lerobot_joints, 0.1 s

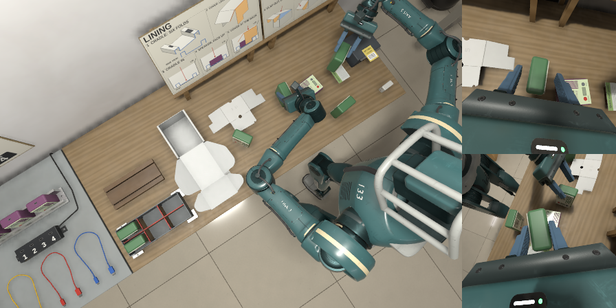R joints 57 67 -44 83 -60 104 -85, 425 -345 240, -18 66 -73, 96 26 0, 37. L joints 68 -1 -90 89 -153 75 73, 487 -149 108, 63 -25 -73, -37 -93 -1, 64. Torso joints 412. Base. Camera 370 310 1267, 10 -11 -99, -74 -67 0
{"right_j1.pos": 57.2, "right_j2.pos": 67.3, "right_j3.pos": -44.1, "right_j4.pos": 82.9, "right_j5.pos": -59.6, "right_j6.pos": 103.8, "right_j7.pos": -85.4, "right_grip.pos": 34, "left_j1.pos": 67.5, "left_j2.pos": -1.1, "left_j3.pos": -90.1, "left_j4.pos": 88.7, "left_j5.pos": -153.4, "left_j6.pos": 75.3, "left_j7.pos": 73.4, "left_grip.pos": 58, "t1.pos": 412.5, "forward.pos": 0.0, "left.pos": 0.0, "turn_left.pos": 0.0}

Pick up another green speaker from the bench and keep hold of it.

{"right_j1.pos": 57.2, "right_j2.pos": 67.3, "right_j3.pos": -44.0, "right_j4.pos": 82.8, "right_j5.pos": -59.5, "right_j6.pos": 103.8, "right_j7.pos": -85.4, "right_grip.pos": 0, "left_j1.pos": 66.2, "left_j2.pos": -1.5, "left_j3.pos": -91.0, "left_j4.pos": 86.7, "left_j5.pos": -154.8, "left_j6.pos": 73.4, "left_j7.pos": 73.6, "left_grip.pos": 58, "t1.pos": 412.6, "forward.pos": 0.2, "left.pos": -0.1, "turn_left.pos": 0.0}
